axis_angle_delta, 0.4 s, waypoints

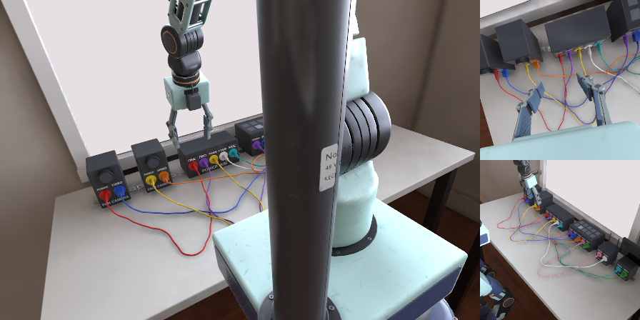R 498 61 979, 33 0 -94, -1 -100 0, 80. Base. Camera -217 245 1303, 79 -36 -50, -46 -88 -10

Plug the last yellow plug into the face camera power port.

position: -0.4 -1.3 1.1; rotation: 0.42 0.54 -0.73 0.1
